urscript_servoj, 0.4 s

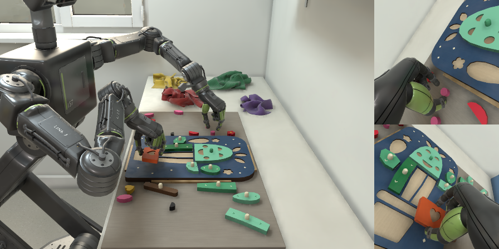R joints 66 23 -78 137 37 -109 86, 344 -21 877, 0 -1 -100, 98 18 0, 29, tips 15 16 124, 14 76 125, 7 45 63, -10 42 56, -22 41 51. L joints 97 65 -111 110 65 -43 39, 503 268 848, 0 0 -100, -95 31 0, 13, tips 15 -27 124, 15 -67 126, 7 -43 74, -10 -40 66, -21 -39 59. Torso joints 351. Base. Camera 646 -957 1433, -18 89 -43, 98 20 1
servoj([1.1523, 0.4078, -1.3644, 2.3867, 0.6410, -1.8992, 1.4994]) # right
rq_move(177) # right
set_thumb([0.015, 0.016, 0.124]) # right
set_index([0.014, 0.076, 0.125]) # right
set_middle([0.007, 0.045, 0.063]) # right
set_ring([-0.010, 0.042, 0.056]) # right
set_little([-0.022, 0.041, 0.051]) # right
servoj([1.6914, 1.1318, -1.9388, 1.9163, 1.1273, -0.7560, 0.6777]) # left
rq_move(220) # left
set_thumb([0.015, -0.027, 0.124]) # left
set_index([0.015, -0.067, 0.126]) # left
set_middle([0.007, -0.043, 0.074]) # left
set_ring([-0.010, -0.040, 0.066]) # left
set_little([-0.021, -0.039, 0.059]) # left
set_torso([0.351])
set_base([0.000, 0.000, 0.0000])

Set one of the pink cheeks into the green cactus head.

servoj([1.3202, 0.1629, -1.6284, 2.3541, 0.6993, -1.9028, 1.8375]) # right
rq_move(218) # right
set_thumb([0.015, 0.032, 0.122]) # right
set_index([0.016, 0.060, 0.122]) # right
set_ring([-0.011, 0.043, 0.056]) # right
set_little([-0.021, 0.041, 0.052]) # right
servoj([1.6918, 1.1305, -1.9383, 1.9181, 1.1247, -0.7591, 0.6817]) # left
set_thumb([0.015, -0.026, 0.124]) # left
set_index([0.015, -0.067, 0.125]) # left
set_little([-0.022, -0.039, 0.059]) # left
set_base([0.000, 0.000, -0.0001])
